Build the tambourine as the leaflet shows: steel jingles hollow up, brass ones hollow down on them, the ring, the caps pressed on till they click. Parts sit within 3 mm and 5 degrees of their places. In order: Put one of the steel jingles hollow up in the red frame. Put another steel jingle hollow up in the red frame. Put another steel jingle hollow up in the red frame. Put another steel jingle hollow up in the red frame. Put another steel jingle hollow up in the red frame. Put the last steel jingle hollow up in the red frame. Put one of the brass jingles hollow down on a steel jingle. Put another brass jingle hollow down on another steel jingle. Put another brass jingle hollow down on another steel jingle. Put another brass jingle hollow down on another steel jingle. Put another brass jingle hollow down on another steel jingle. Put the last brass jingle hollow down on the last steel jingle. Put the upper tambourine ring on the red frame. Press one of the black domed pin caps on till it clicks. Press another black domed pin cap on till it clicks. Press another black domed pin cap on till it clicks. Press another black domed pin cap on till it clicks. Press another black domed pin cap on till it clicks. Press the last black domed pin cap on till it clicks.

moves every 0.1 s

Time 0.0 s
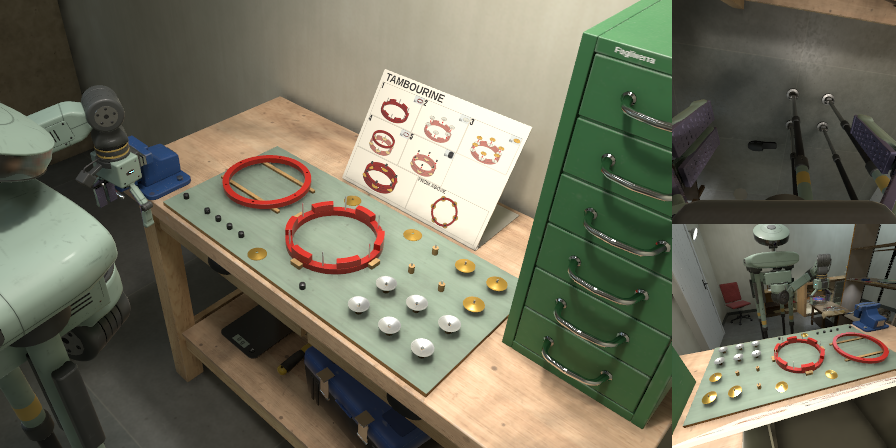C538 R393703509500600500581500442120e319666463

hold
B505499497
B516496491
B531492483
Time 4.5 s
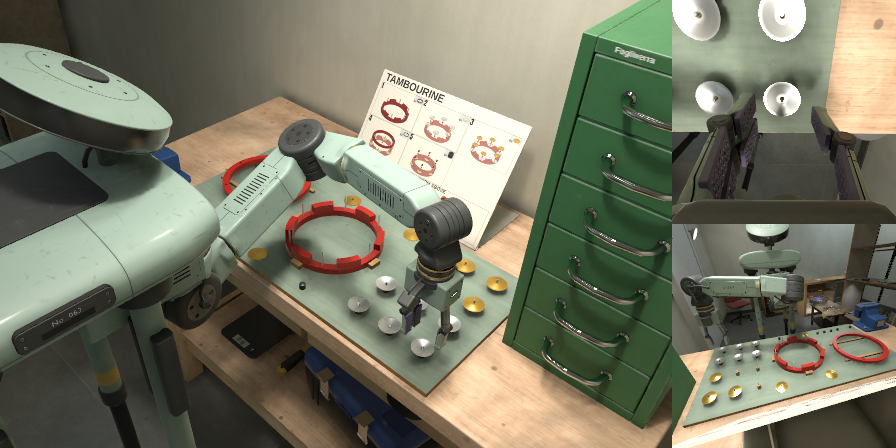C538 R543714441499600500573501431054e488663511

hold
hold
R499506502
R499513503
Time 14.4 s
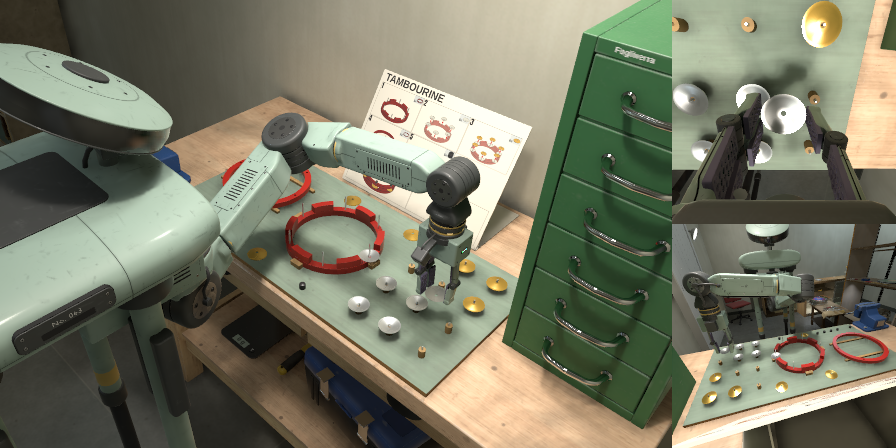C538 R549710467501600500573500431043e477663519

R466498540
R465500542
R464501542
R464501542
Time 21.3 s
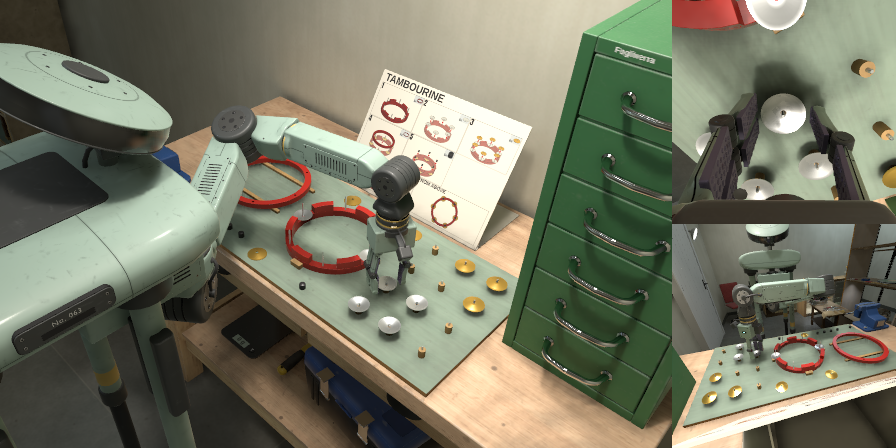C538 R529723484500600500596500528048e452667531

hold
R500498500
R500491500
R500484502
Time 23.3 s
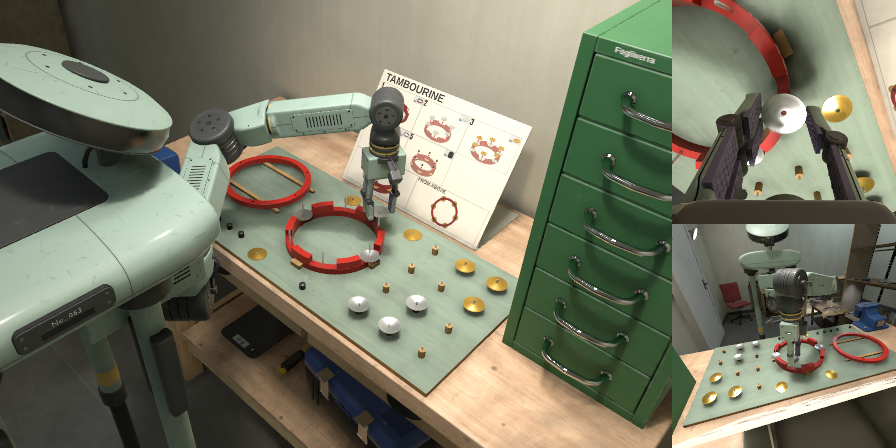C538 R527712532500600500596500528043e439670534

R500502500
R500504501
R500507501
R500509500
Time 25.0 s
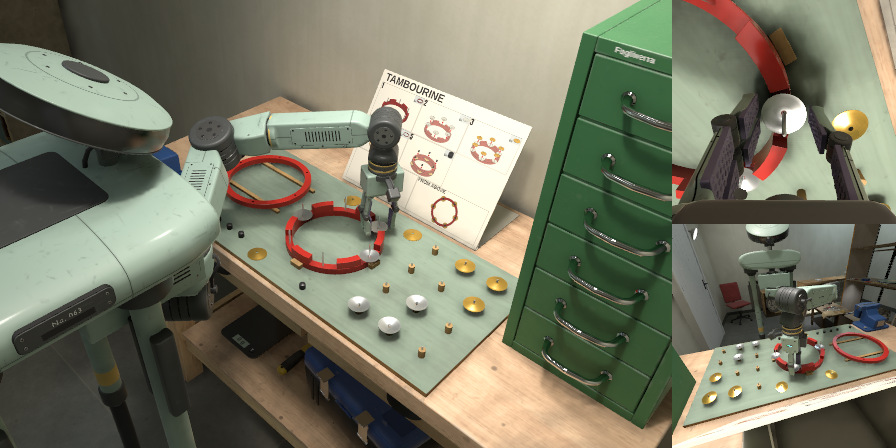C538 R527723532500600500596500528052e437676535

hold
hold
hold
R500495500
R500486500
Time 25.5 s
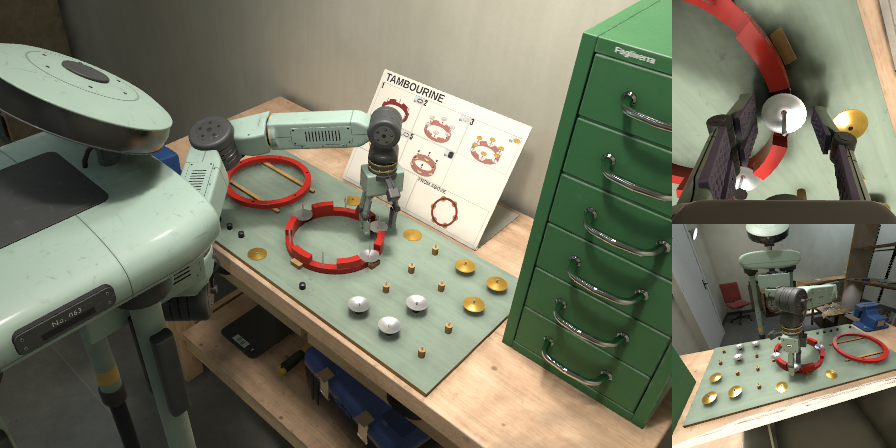C538 R527722532500600500596500528054e438675535

R501479496
R503475490
R505476481
R507482470
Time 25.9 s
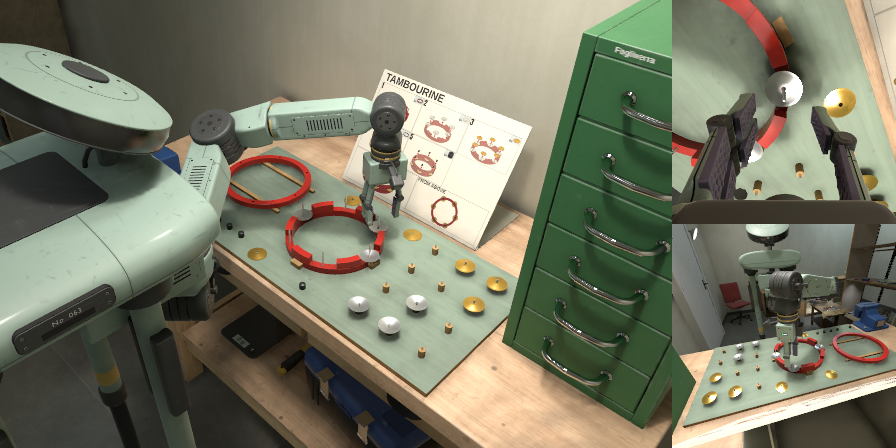C538 R528712527500600500596500528054e440670533

R510490461
R512495454
R513499450
R513500450
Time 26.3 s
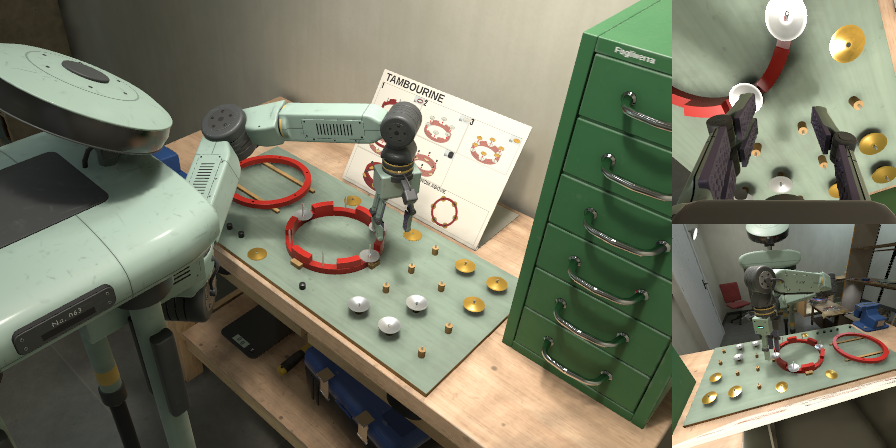C538 R533710508500600500596500528054e448666531

R512500451
R512500450
R513501452
R512504453
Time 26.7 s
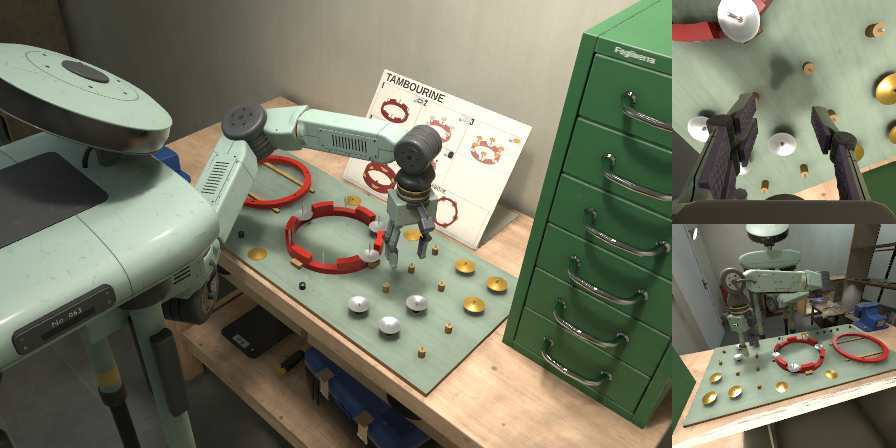C538 R539710487500600501596500528054e459662527

R510509459
R508515468
R506519477
R503522487
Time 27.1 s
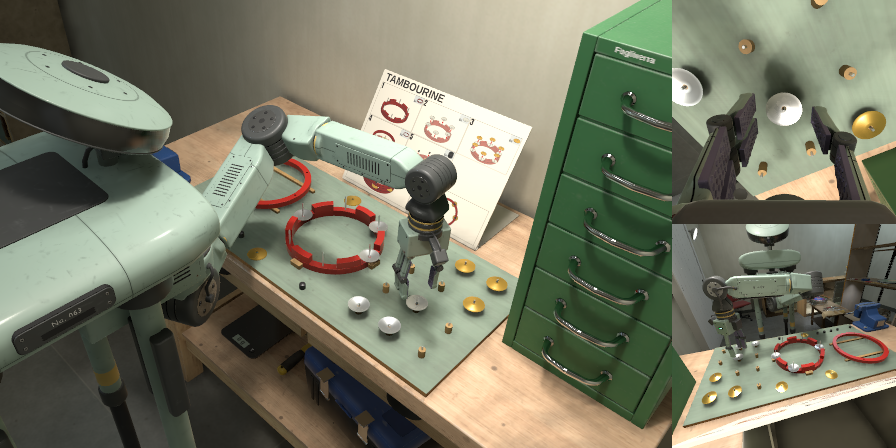C538 R543716472500600500596500528054e469663523

R501519495
R500515499
R500509500
hold
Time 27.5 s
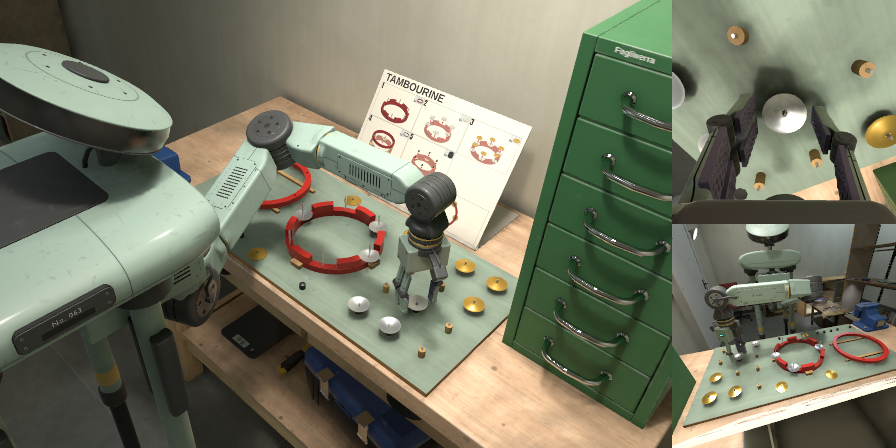C538 R543723470500600500596500528054e470666524

hold
hold
R500500500500500500486
hold
hold
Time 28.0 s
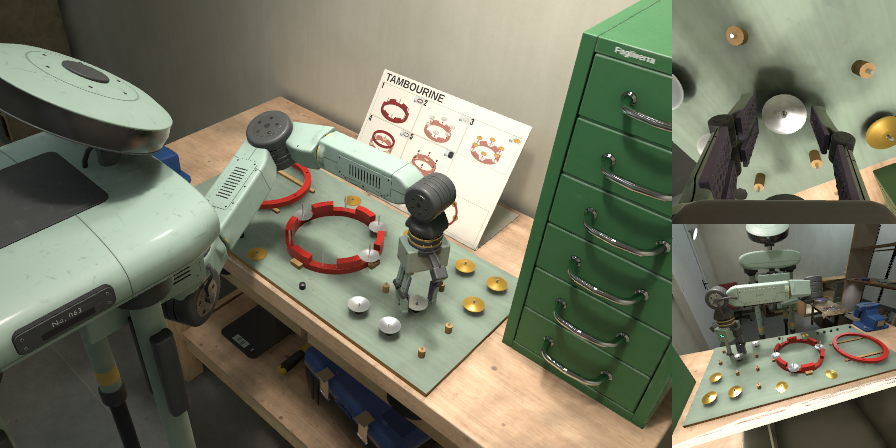C538 R543723471500600500596500528049e470666524

hold
hold
hold
R500495500
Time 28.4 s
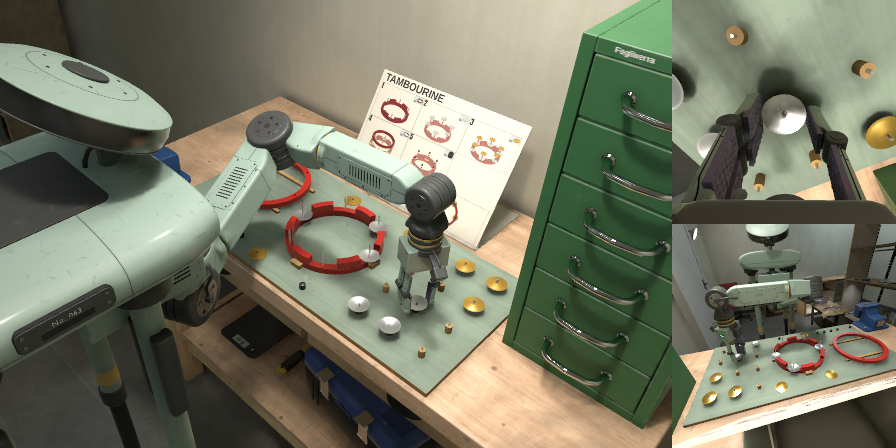C538 R543723471500600500596500528043e470666524

R500487500
R497480503
R491476506
R484477512
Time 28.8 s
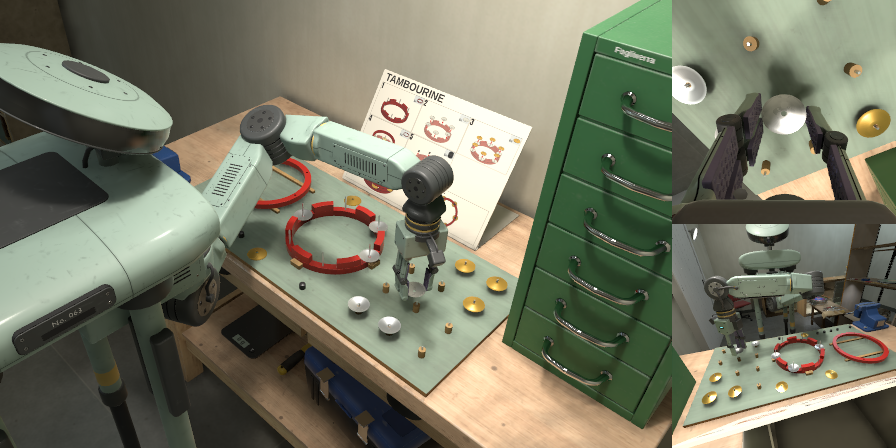C538 R540713472500600500596500528043e468662524

R476483518
R469490523
R462496527
R459499529
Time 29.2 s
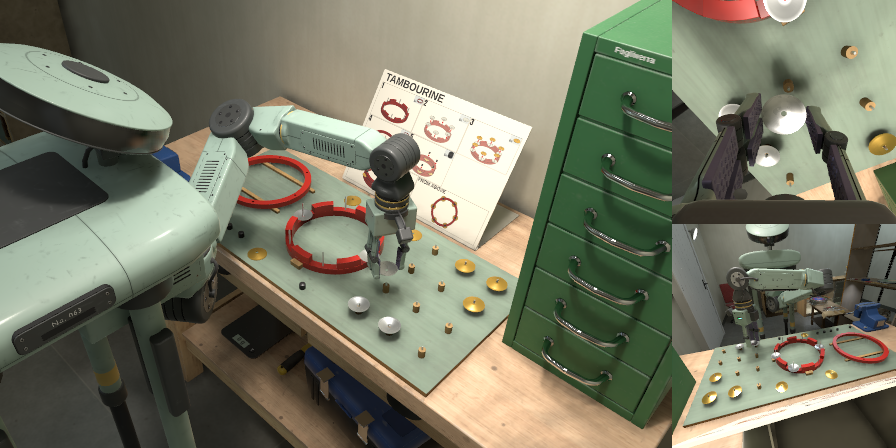C538 R526710483501600500596499528043e452662529

R459500529
R459500530
R459500530
R460501529
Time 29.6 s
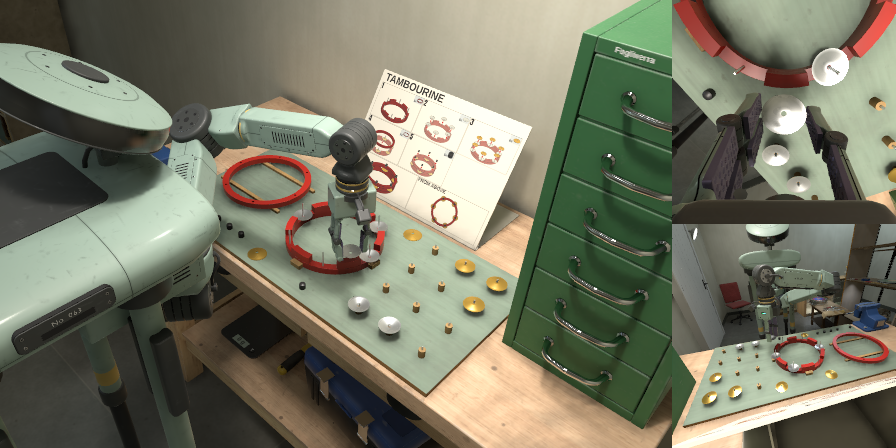C538 R508709495501600500596499528043e430667533

R458501530
R458500531e446504492
R459500530e446496485
R459500529e449500484
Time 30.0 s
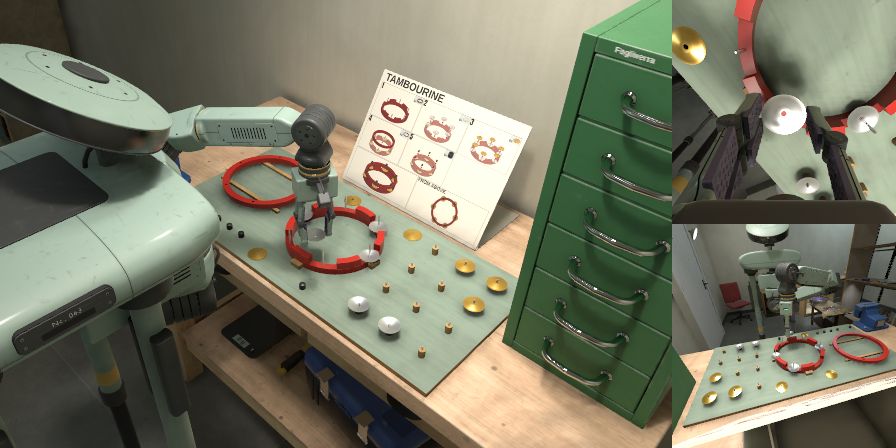C538 R489709509500600500596500528043e406670529

R462501528e452497480
R469504523e463498482
R479506515e478505490
R489506508
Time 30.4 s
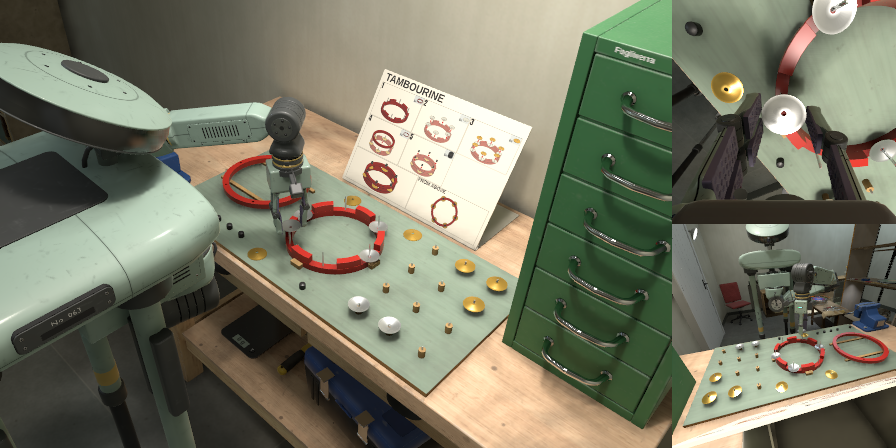C538 R477711517500600500596500528043e390671522

hold
hold
hold
hold
R501502500
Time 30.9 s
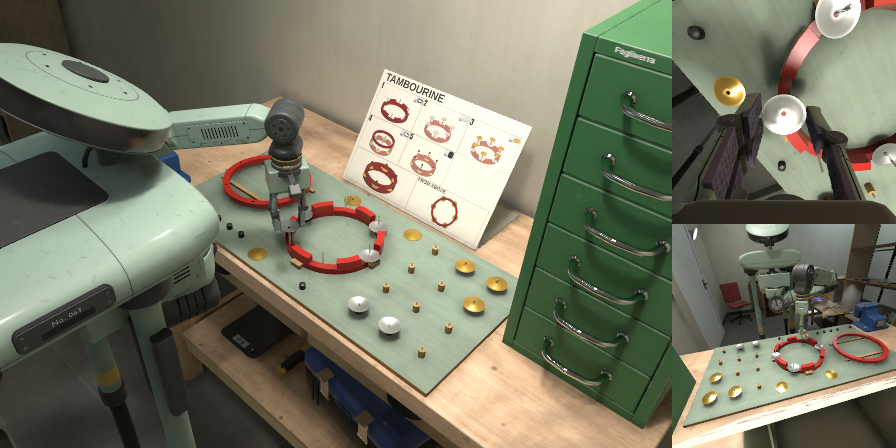C538 R477712517500600500596500528043e389672522

R501504499
R500507499
R500509500
R500513500
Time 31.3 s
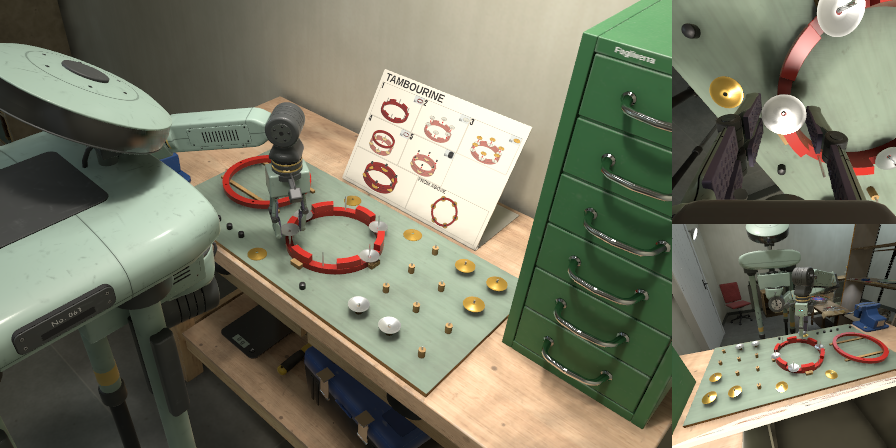C538 R477715517500600500596500528043e389673522

R500517500
R500516500
R500514500
R500510500
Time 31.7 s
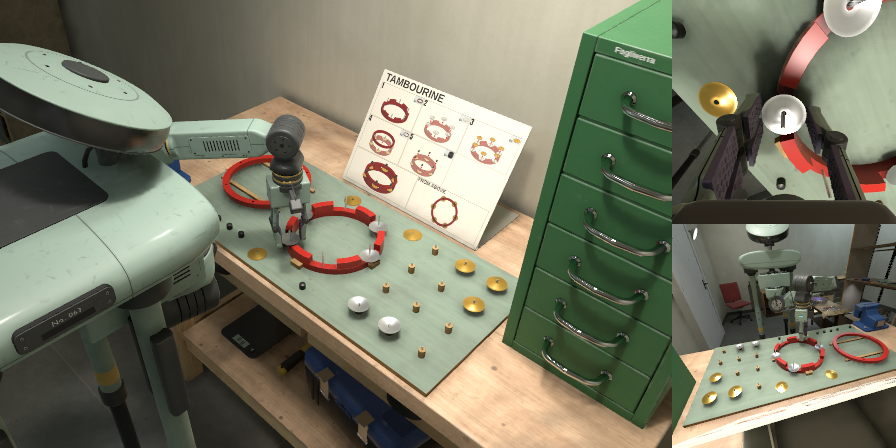C538 R477722517500600500596500528043e388677523

R500505500
R500502500
hold
hold
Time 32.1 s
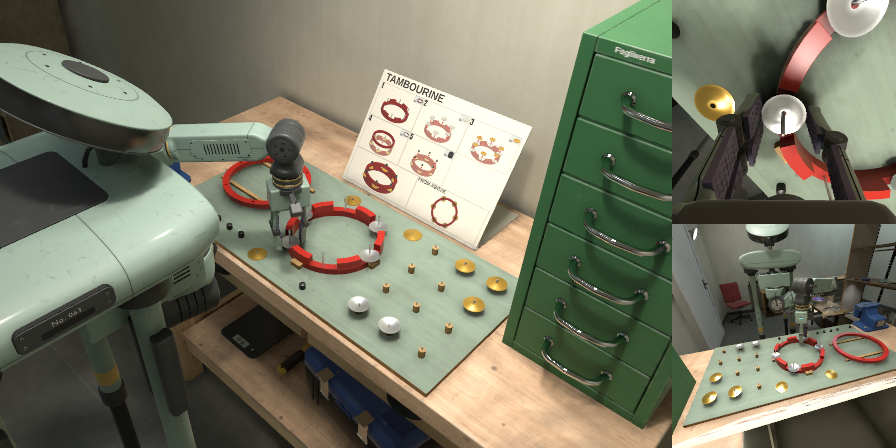C538 R477723517500600500596500528043e388677523

R500500500500500500511
hold
hold
hold
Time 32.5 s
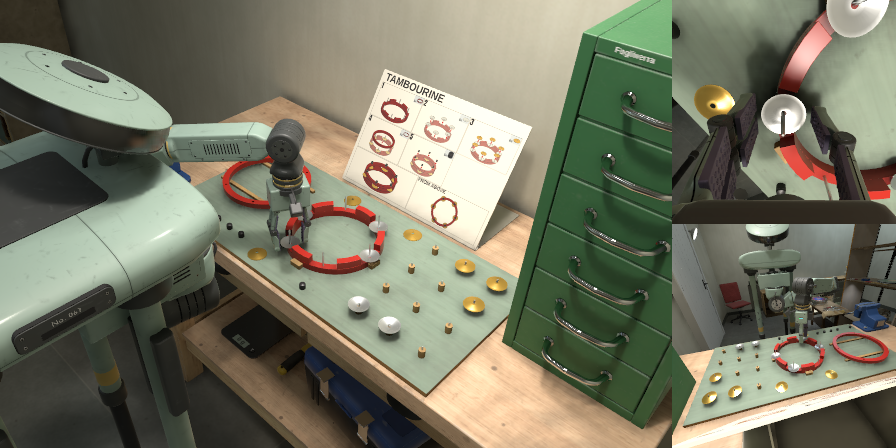C538 R477723517500600500596500528054e388677523

R500498500
R500490500
R501480498500498500500
R505475494500495500500
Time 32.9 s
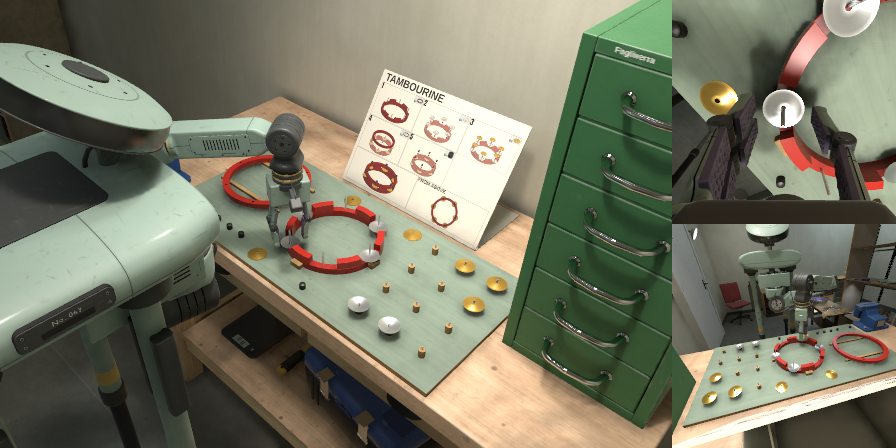C538 R477719517500600500596500529054e388675523

R511475487500492500500
R519481477500489500500
R526487468500486500500e528469501
R531494462500483500500e538476506
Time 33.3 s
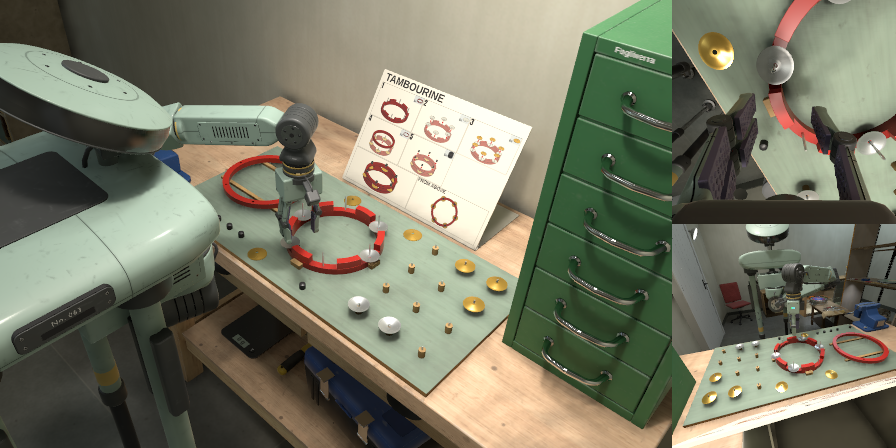C538 R485710507500600500590500545054e397664523

R533499459499482500500e546487511
R534501459499482500500e551495513
R533500460500481500500e554499512
R533500460500481499500e557505511
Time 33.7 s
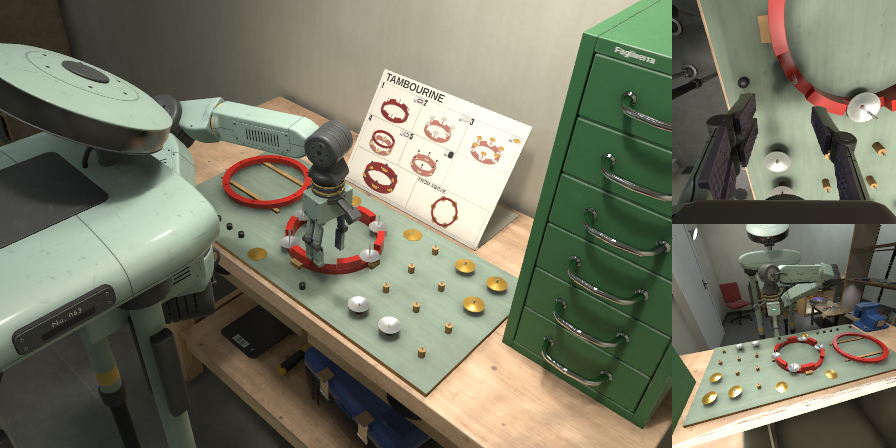C538 R500709490499600500573500568054e420659528

R532500461499482499500e556504506
R532500461499481499500e557503501
R532500460500481499500e558503496
R533502460500482499500e559504491
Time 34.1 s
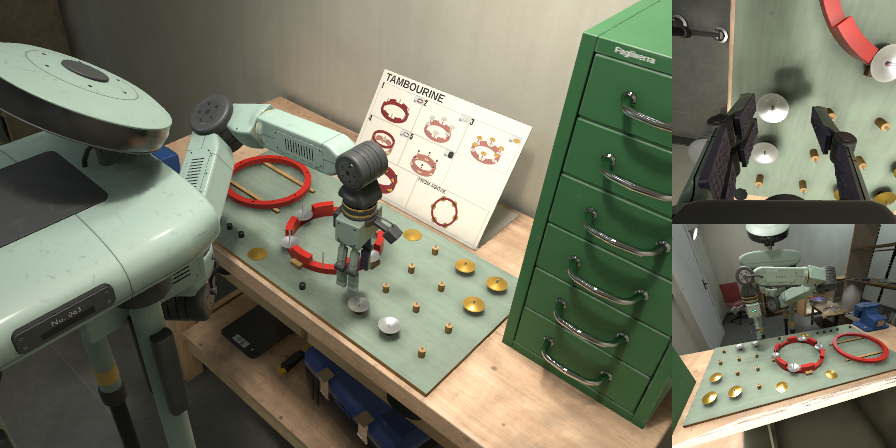C538 R514709472500600500551500586054e446660529

R532505462499483500500e556508489
R528511466499485500500e547506487
R522517473500488499500e533502488
R514521483500490499500e523511495
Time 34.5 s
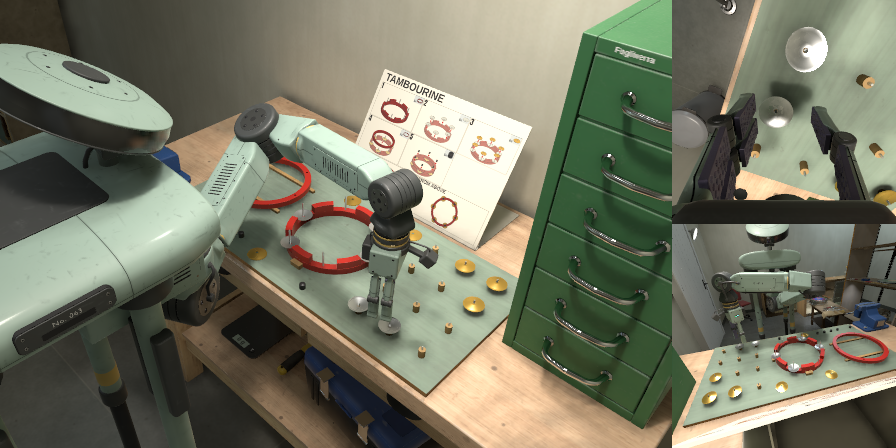C538 R527714458499600500530500595054e467662524

R508523491499493499500e516521502
R503520497499496499500e508519504
R500514499e502510503
R500507501e499504502
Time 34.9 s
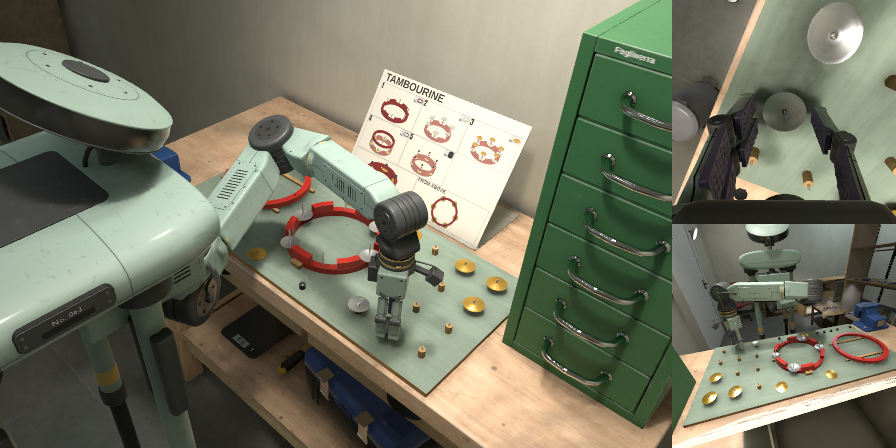C538 R529722455500600500524500597054e471669525

R500502501e499502501
hold
hold
R500499500500500500486
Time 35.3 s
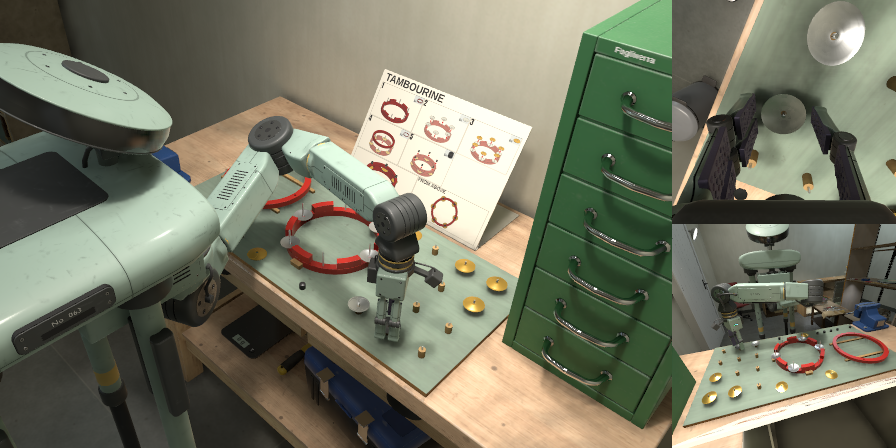C538 R529723455500600500524500597054e471669525

hold
R500500500
hold
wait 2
R500499500
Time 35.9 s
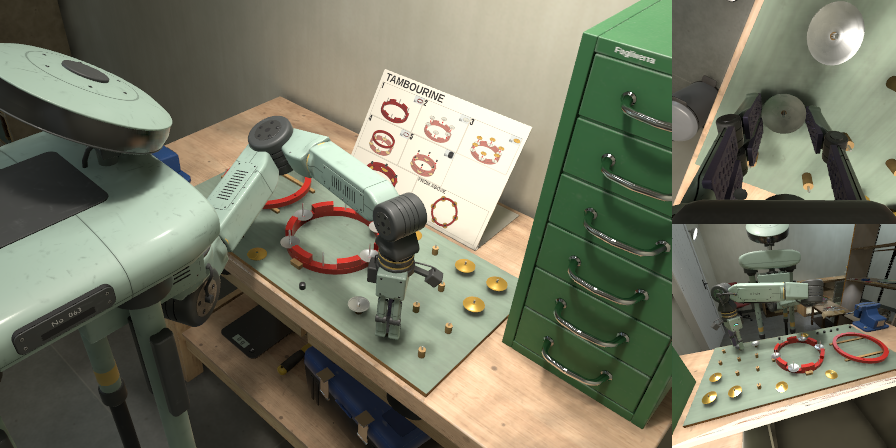C538 R529722455500600500524500597043e471669525

R500491500
R499482502
R494476508
R489476515
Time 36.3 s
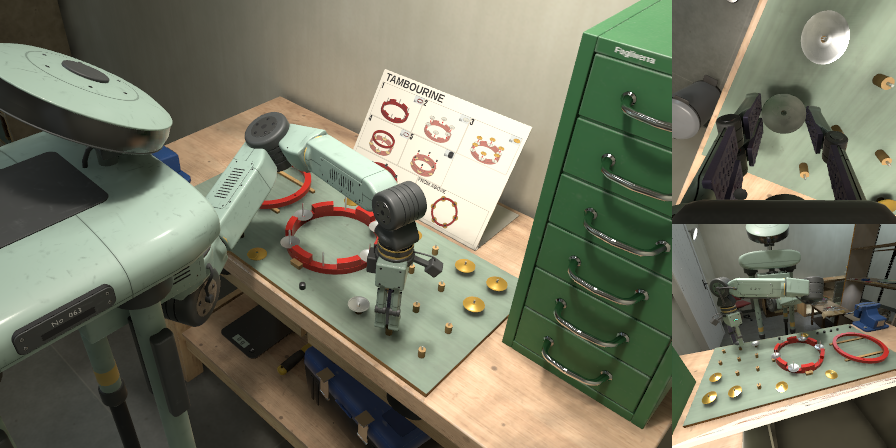C538 R528716457500600500524500597043e469666525

R482481526
R475488534
R470494541
R468499544
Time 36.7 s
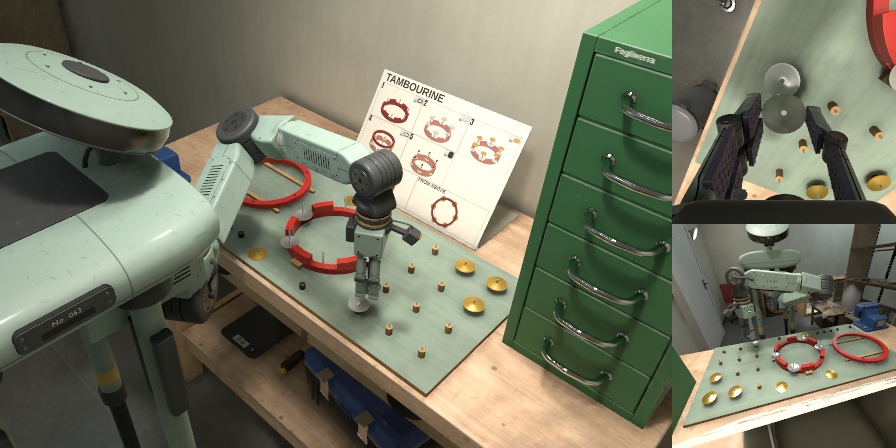C538 R517710471501600499524500597043e452668531

R468501544e443504510
R468501544e442502505
R468500543e443501500
R471501540e447499496
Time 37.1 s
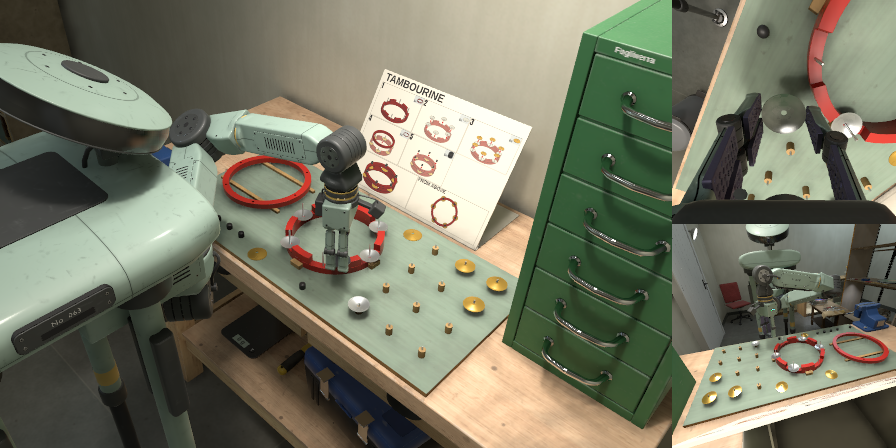C538 R503710490501600499524501597043e426671534

R478505530e462502496
R487507518
R495506509
R499502502
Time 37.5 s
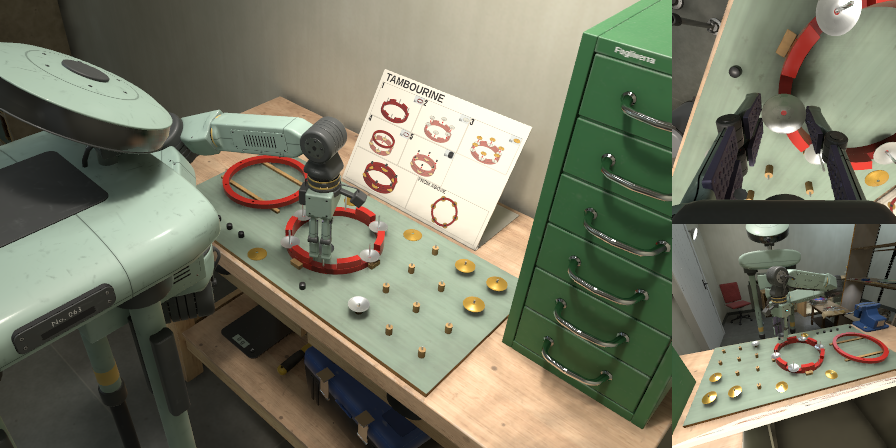C538 R496712499500600499524501597043e415672533

hold
hold
R500502500e497496498
R499504501e494493496
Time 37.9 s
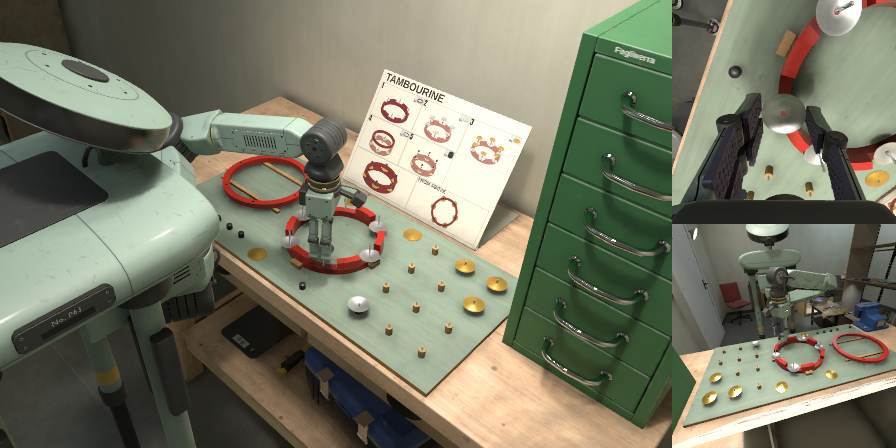C538 R496712499500600500524500597043e414671532

R499506501e494493496
R499509500e495494497
R500513500
R500516500
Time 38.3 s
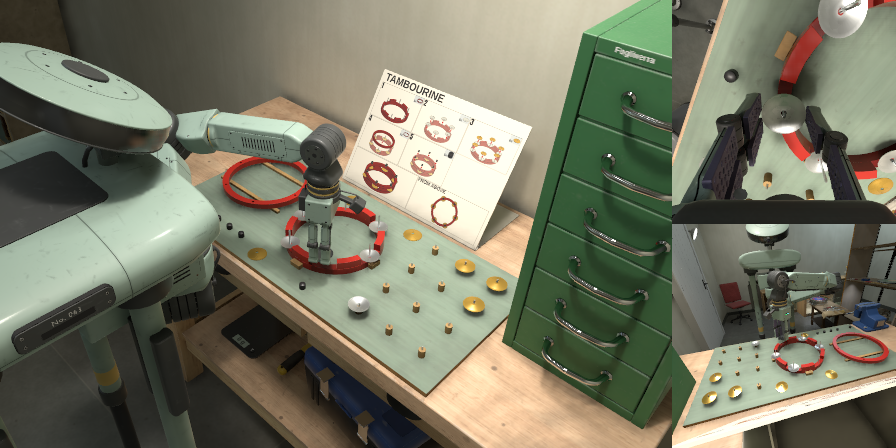C538 R496716499500600500524500597043e412669531

R500516500
R500513500
R500509499
R500506500
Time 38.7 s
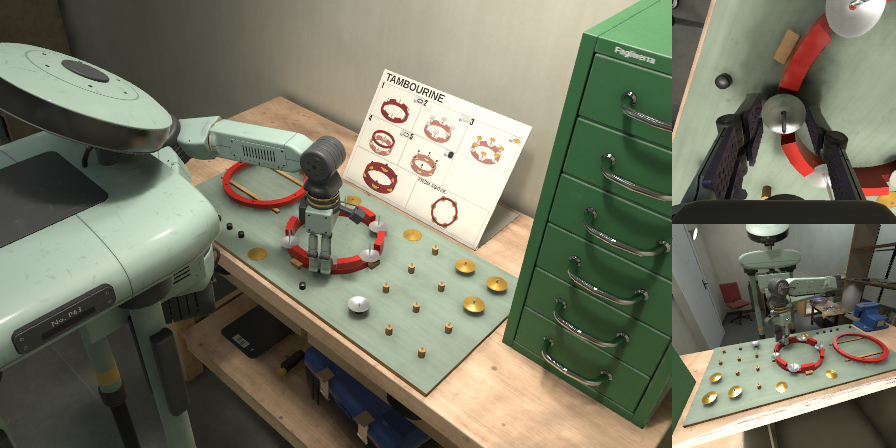C538 R496722499500600500524500597043e412672532

hold
hold
hold
R500500500500500500511
hold
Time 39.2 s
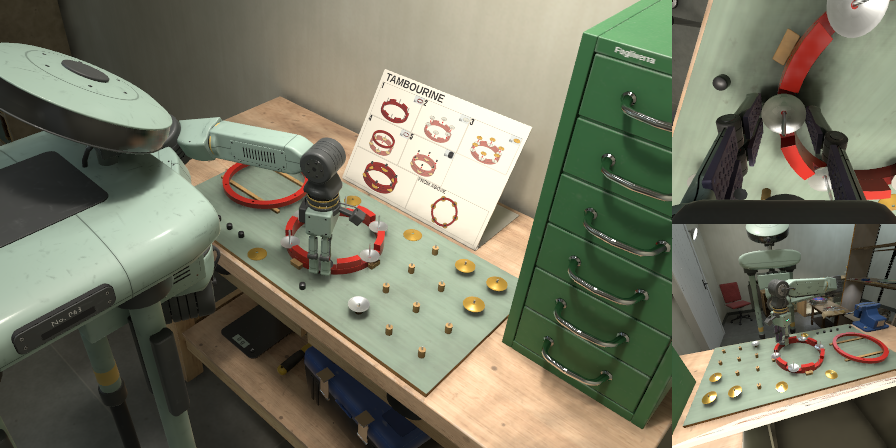C538 R496723499500600500524500597043e412673532

hold
hold
hold
hold
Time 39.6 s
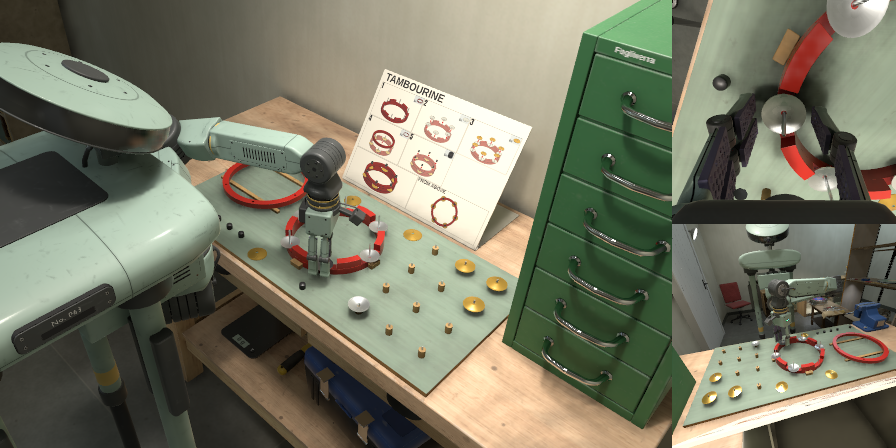C538 R496723499500600500524500597054e412673532

R500494500
R500485500
R502477496
R506474489
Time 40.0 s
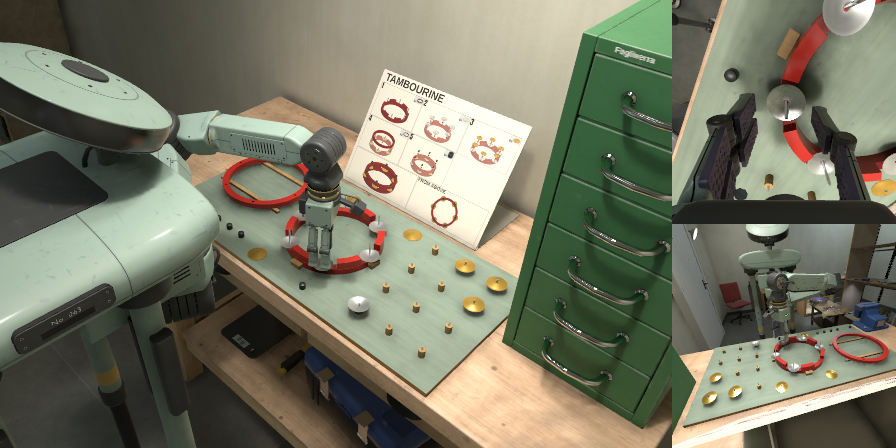C538 R496715498500600500524500597054e413670531

R512477480
R519484469
R523493462
R526499456e553495500
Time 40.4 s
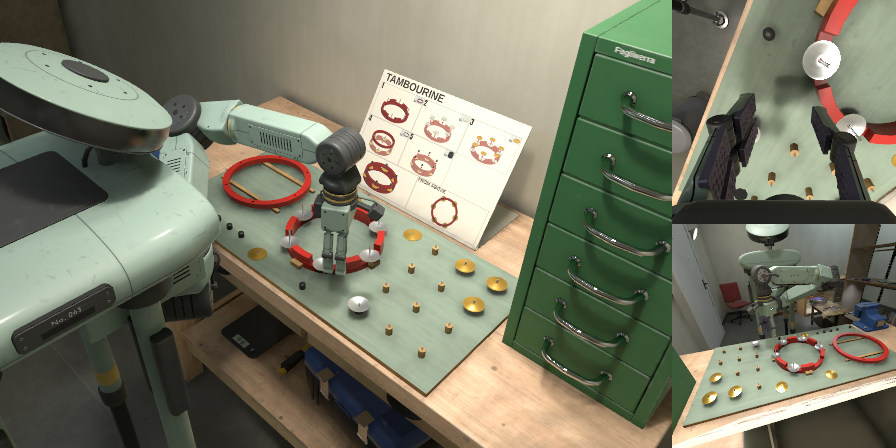C538 R505710484500600500524500597054e426661530

R525506458e552503501
R521514465e544503498
R515519476e534512501
R509523485e524521505
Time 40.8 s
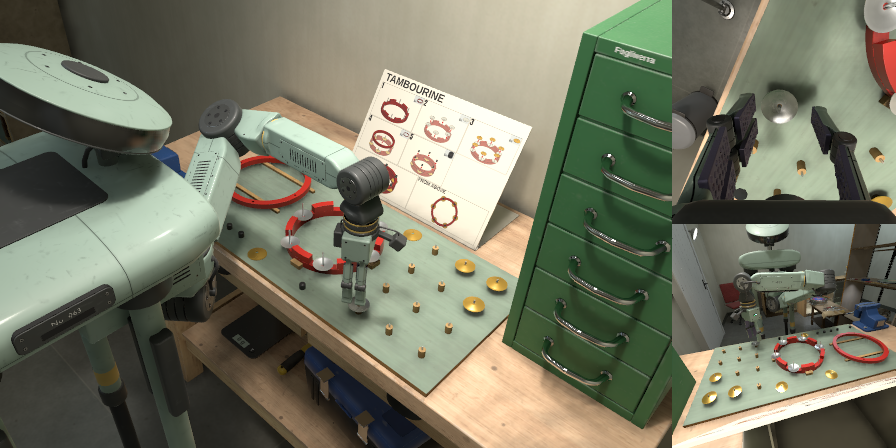C538 R514716470499600500524500597054e446663530

R504522494e511516504
R501518498e503509503
R500510500e500505502
R499504500
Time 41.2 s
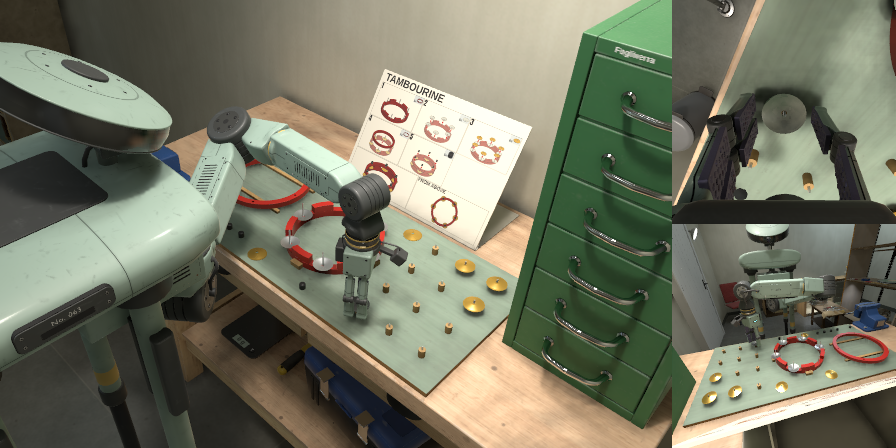C538 R514723469500600500524500597054e449668532

hold
hold
R500500500500500500486
hold
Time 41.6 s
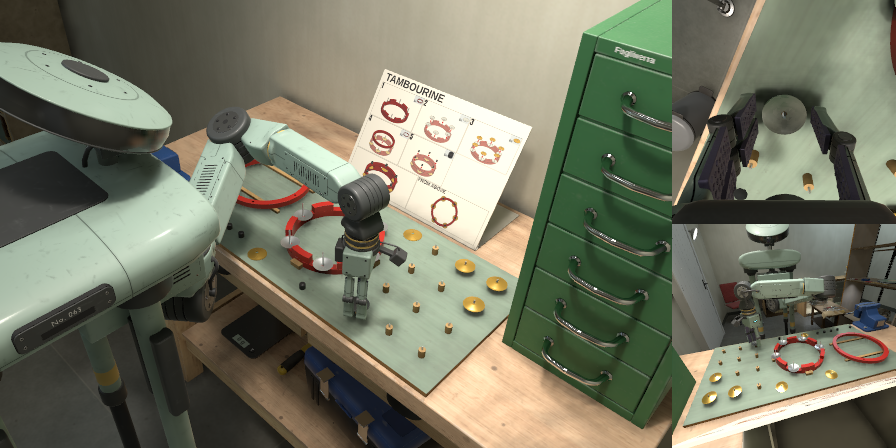C538 R514723469500600500524500597051e449668532

hold
hold
R501498500
R501492500
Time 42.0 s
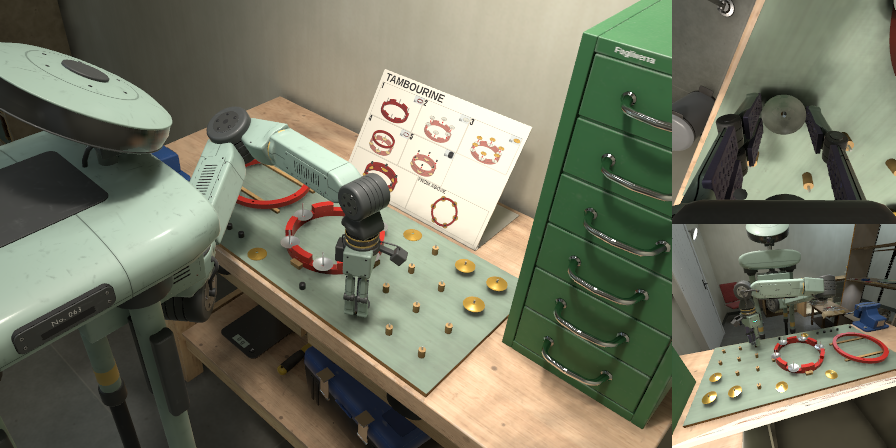C538 R514722469500600500524500597043e449668532

R500484502
R499478507
R499476515
R498480526
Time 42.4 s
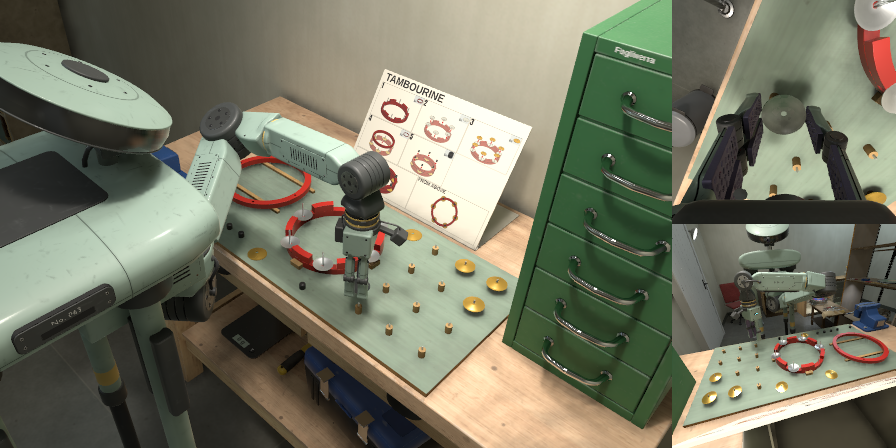C538 R514712474500600500524500597043e446665531

R497486535
R497493543
R498498548
R497500550e473505502
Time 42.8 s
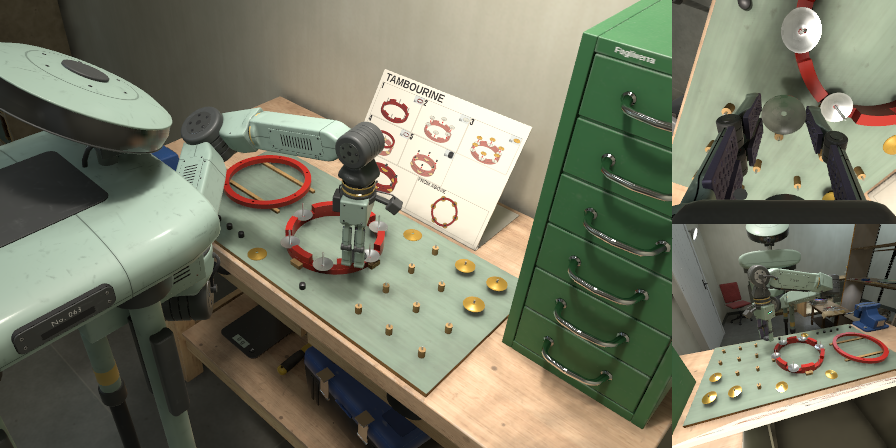C538 R512709493500600499524501597043e436669534

R497500551e472495498
R497500552
R497500551
R497501550
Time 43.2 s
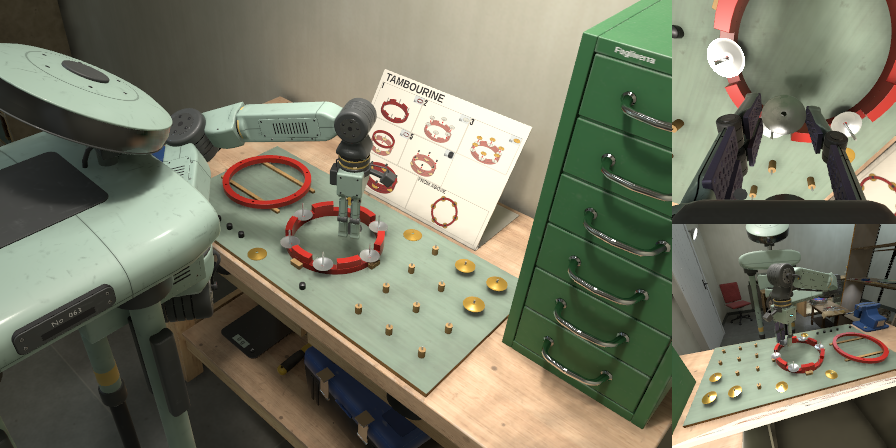C538 R511709516500600499524501597043e425670533

R497501549e486492496
R497500550e488489495
R497499550
R497501549
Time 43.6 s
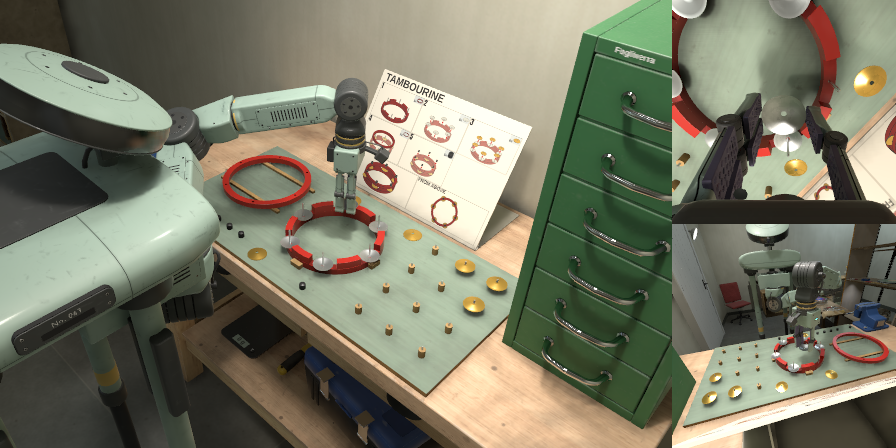C538 R509709538500600499524501597043e421669533

R498502544
R498505531
R499507519
R500505509
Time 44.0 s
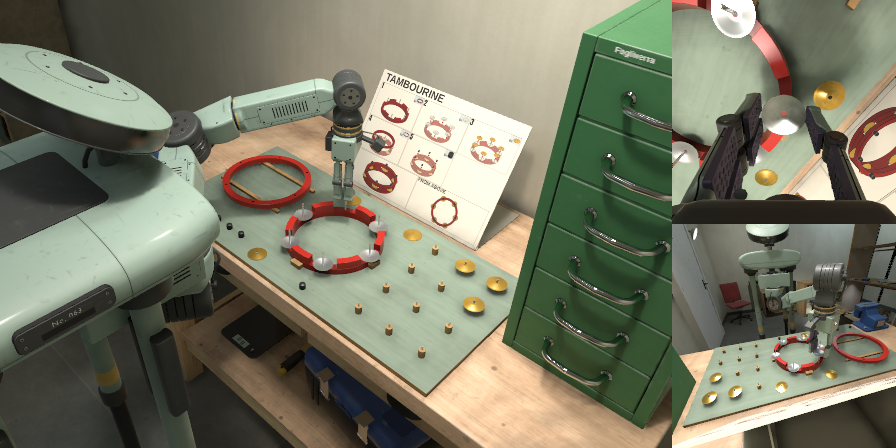C538 R508712550500600499524501597043e422672533

hold
hold
R501500500501500500500
hold
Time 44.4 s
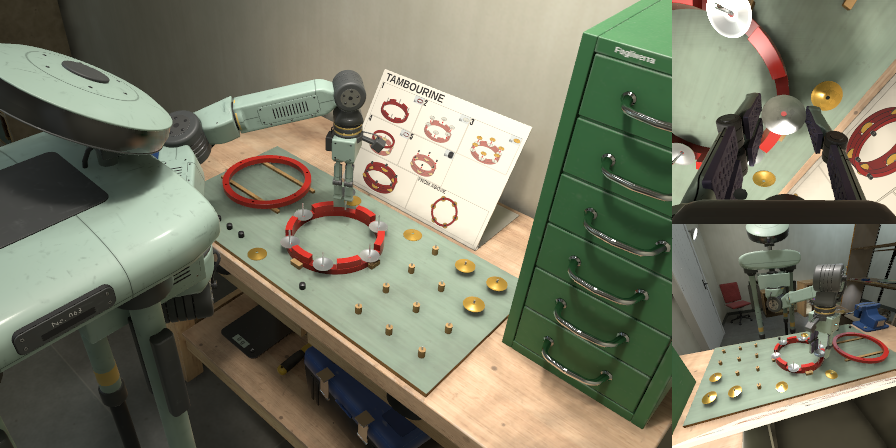C538 R508712550500600500524500597043e422672533

R500501499
R500502499
R500505500
R500508500
